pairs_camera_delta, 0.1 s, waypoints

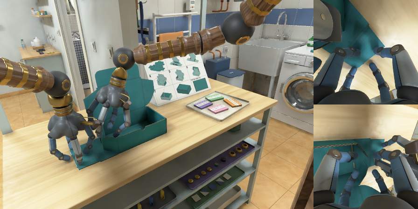R -202 98 798, -29 94 19, -95 -32 8, 70, tips 0 -45 179, 45 0 179, 0 45 179, -44 0 179. L -306 184 770, 2 88 47, 56 38 -74, 84, tips 0 45 179, 35 0 179, -1 -59 183, -30 0 179. Base. Camera 1377, -4 -90 -44

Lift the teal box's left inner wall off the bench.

R: position x=-1 y=+31 z=+14 rotation rx=+0.0 ry=-0.1 rz=+0.6 grip=+1 thumb thumb_x=+0 thumb_y=+0 thumb_z=+0 index index_x=+0 index_y=+0 index_z=+0 middle middle_x=+0 middle_y=+0 middle_z=+0 ring ring_x=+0 ring_y=+0 ring_z=+0 | L: position x=+1 y=+7 z=+1 rotation rx=-1.7 ry=+0.6 rz=-0.8 grip=+3 thumb thumb_x=+0 thumb_y=-1 thumb_z=+0 index index_x=+1 index_y=+1 index_z=+0 middle middle_x=+0 middle_y=-2 middle_z=+1 ring ring_x=+0 ring_y=+0 ring_z=+0 | base forward=+0 left=+0 turn_left=+0.0
